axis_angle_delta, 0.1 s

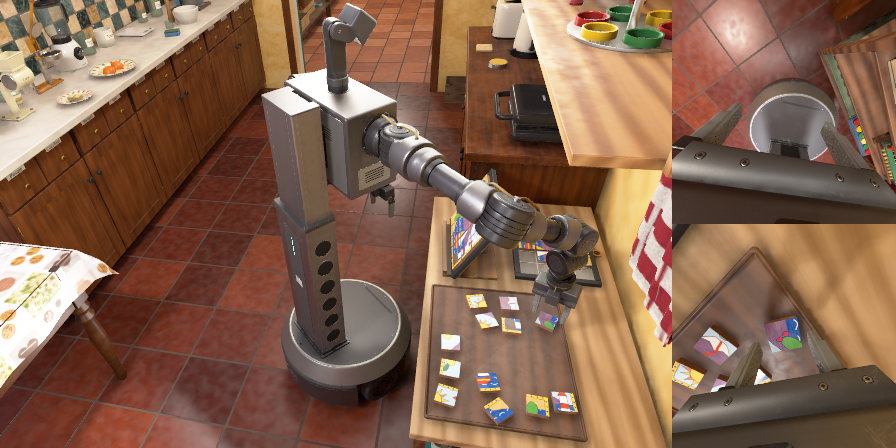R 256 -697 771, 0 0 -100, 35 -94 0, 63. L 294 116 643, 0 0 -100, 0 -100 0, 110. Base. Camera -652 -1136 1826, 39 68 -63, 83 -55 -7

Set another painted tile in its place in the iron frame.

right position: 0.1 0.1 -0.1; rotation: -0.46 0.38 -0.80 0.4
left position: 0.0 0.0 0.0
base: 0.0 0.0 0.0
